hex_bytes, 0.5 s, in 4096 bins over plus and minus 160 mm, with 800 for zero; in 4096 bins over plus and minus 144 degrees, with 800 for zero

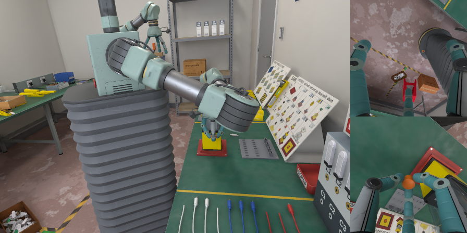R 127 414 795, 1 100 1, 17 -1 99, 20, tips 0 -18 147, 15 9 147, -16 9 146. L -126 100 1397, 0 100 0, 76 0 -65, 142, tips 0 82 147, 71 -41 147, -71 -41 147. Base. Camera 532, -3 37 93, 100 8 0

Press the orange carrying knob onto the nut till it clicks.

7E0A1422E7FE8027BDF7D80080D7F97E17EC7ED8217F37F3800800800800800800000800800800800800800800800800800800800
